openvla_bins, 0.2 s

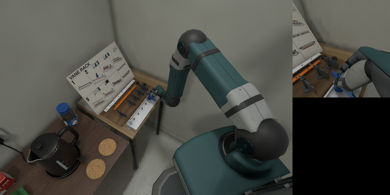R 25 -23 1038, -67 28 69, 30 -75 59, 0, tips 15 36 124, 16 58 125, 6 44 64. Base. Camera 878, 0 -62 -79

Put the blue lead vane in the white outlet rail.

128 133 135 125 133 117 0 128 128 128 128 128 128 128 128 128 128 128 128
